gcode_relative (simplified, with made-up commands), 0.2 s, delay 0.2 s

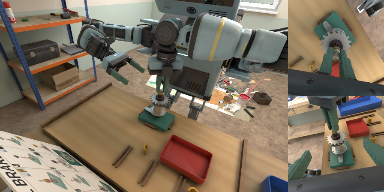R 422 -110 198, -3 94 -34, 100 3 0, 110. L 414 12 178, -1 0 -100, -64 77 1, 14. Base. Camera 874 200 495, -70 -40 -59, -53 84 6

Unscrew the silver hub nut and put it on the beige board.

T2 G91 G1 X0.0 Y0.0 Z0.0 A0.2 B-0.1 C22.7 S0.4
